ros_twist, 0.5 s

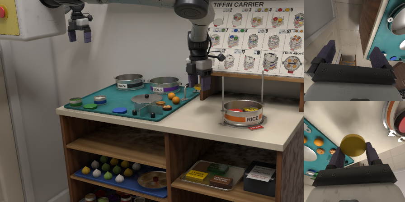R 459 -434 114, 2 -1 -100, -32 -95 0, 58. L 559 300 238, 0 0 -100, 0 -100 0, 94. Base. Camera -860 -1215 532, 76 58 -29, 60 -80 -5

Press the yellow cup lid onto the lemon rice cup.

right_twist: {linear: {x: 0.019, y: -0.236, z: 0.008}, angular: {x: -0.06, y: -0.17, z: -0.45}}
right_gripper: {position: 0.048}
left_twist: {linear: {x: 0.000, y: 0.000, z: 0.000}, angular: {x: 0.00, y: 0.00, z: 0.00}}
left_gripper: {position: 0.094}
cmd_vel: {linear: {x: 0.000, y: 0.000}, angular: {z: 0.000}}
